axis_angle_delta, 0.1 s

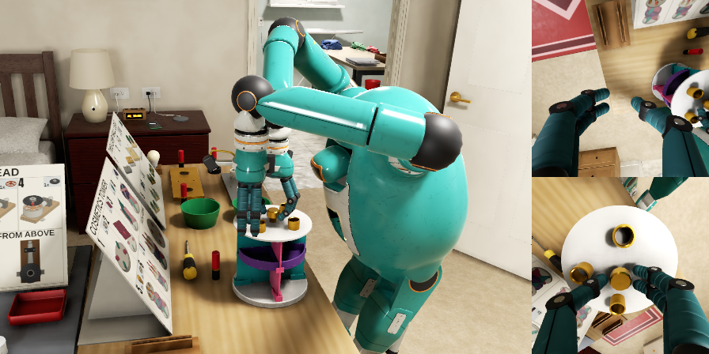R 348 162 1011, -1 1 -100, -79 61 1, 34, tips 0 -26 146, 12 25 146, -12 25 146. L 452 388 1100, 0 -1 -100, -23 -97 1, 29, tips 0 24 146, 12 -23 147, -12 -23 147. Base. Camera 627 1212 1524, -22 -90 -37, -97 23 3

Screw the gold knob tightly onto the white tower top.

right position: 0.1 0.1 0.0; rotation: 0.02 -0.01 1.00 29.0; gripper: 3.4; thumb: 0.0 0.0 0.0; index: 0.0 0.0 0.0; middle: 0.0 0.0 0.0
left position: 0.0 0.0 0.0; thumb: 0.0 0.0 0.0; index: 0.0 0.0 0.0; middle: 0.0 0.0 0.0
